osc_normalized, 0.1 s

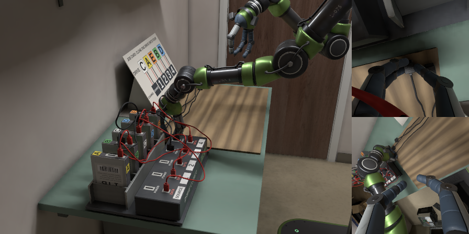R 472 29 315, 27 27 -92, -52 -77 -38, 34, tips 0 -16 146, 12 21 147, -12 50 146. L 673 183 26, -2 5 -100, 94 -34 -4, 13, tips 0 16 146, 12 -12 145, -12 -18 148. Base. Camera 325 1387 690, 24 -87 -43, -97 -26 -2

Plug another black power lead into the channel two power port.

[0.000, 0.000, 0.000, 0.000, 0.000, 0.000, 0.45, 0.000, 0.000, 0.000, 0.000, 0.000, 0.000, 0.000, 0.000, 0.000, -0.001, -0.001, 0.020, 0.000, 0.000, 0.000, 1.00, 0.000, 0.000, 0.000, 0.000, 0.000, 0.000, 0.000, 0.000, 0.000, 0.000, 0.000, 0.000]
